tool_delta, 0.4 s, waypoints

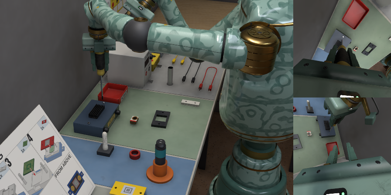R -83 621 1463, -61 72 -33, -79 -54 29, 28. L -158 704 1349, 0 100 0, 100 0 6, 32. Base. Camera 900, 0 52 85, 100 -1 0

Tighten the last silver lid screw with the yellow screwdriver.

R501500500500500500500 L430476483500500449468 B500500500
